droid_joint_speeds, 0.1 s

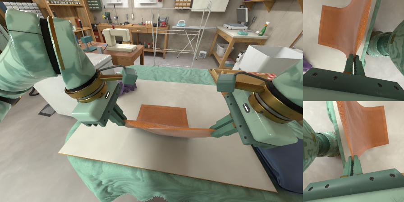R joints 98 47 -57 139 144 -121 42, 355 -136 1058, 17 25 -95, 98 1 18, 4. L joints 98 44 -58 138 143 -123 47, 356 125 1056, 16 -23 -96, -99 0 -17, 6. Torso joints 258. Base. Head 8 42. Camera 183 12 1300, 74 10 -67, 14 -99 0

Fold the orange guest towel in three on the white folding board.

[0.14, -0.05, 0.02, -0.06, 0.16, -0.05, 0.07, 0.94, 0.09, 0.03, 0.07, -0.03, 0.11, 0.00, -0.06, 0.93, -0.006, 0.000, 0.000, 0.00, 0.00, 0.00]
